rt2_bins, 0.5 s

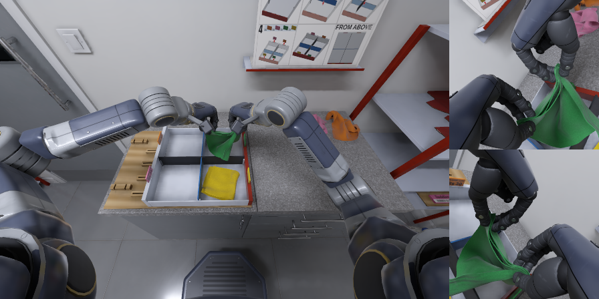R 517 -42 222, 14 8 -99, 84 52 17, 2, tips 15 38 124, 23 55 125, 6 55 125, -10 43 56, -22 42 50. L 517 51 222, 14 -9 -99, -83 53 -17, 0, tips 17 -39 123, 24 -55 125, 7 -53 125, -10 -43 56, -22 -41 51. Base. Head 0 52. Camera 110 0 634, 61 0 -79, 0 -100 0

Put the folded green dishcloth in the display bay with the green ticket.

0 100 131 111 130 128 128 255 128 128 128 128 128 128 128 128 128 128 128 128 128 128 128 100 131 111 128 128 128 255 128 128 128 128 128 128 128 128 128 128 128 128 128 128 128 128 128 128 128 128
